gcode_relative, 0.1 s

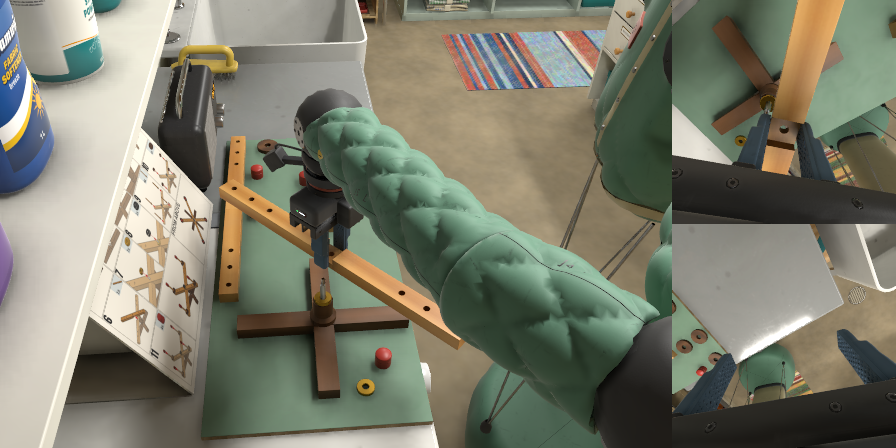R 733 -332 270, 0 0 -100, 0 -100 0, 110. L 556 385 149, 0 0 -100, -47 -88 0, 30. Camera 399 1017 769, 17 -73 -66, -97 -24 1

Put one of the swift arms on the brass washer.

T1 G91 G1 X-0.1 Y0.5 Z0.2
T2 G91 G1 X1.3 Y4.2 Z-3.5 A0.0 B0.0 C0.0 S19.7
